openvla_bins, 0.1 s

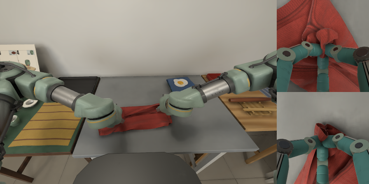R 136 71 608, -2 14 99, 3 99 -14, 2, tips 0 -10 144, 8 3 143, -7 4 143. L -110 119 544, -2 26 97, 1 -97 26, 2, tips 0 10 143, 8 -4 143, -8 -4 143. Base. Camera 486, 0 -75 -67

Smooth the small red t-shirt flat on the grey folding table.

128 128 128 128 128 128 31 128 127 130 129 128 129 127 129 130 128 128 128 128 128 128 31 128 129 129 129 127 129 127 127 130 128 128 128
